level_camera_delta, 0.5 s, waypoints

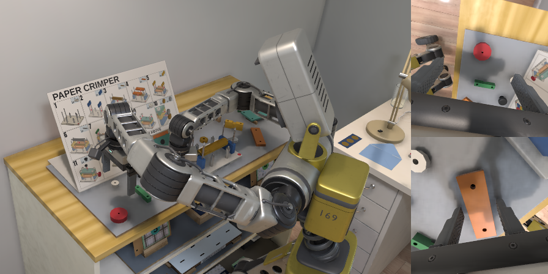R 9 989 1192, 0 100 0, 99 0 12, 53. L -153 848 1003, 0 100 0, -67 0 74, 110. Base. Camera 1016, 6 56 82, 99 -10 0

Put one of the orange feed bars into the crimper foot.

R501488500500500500473 L500500500 B500500500
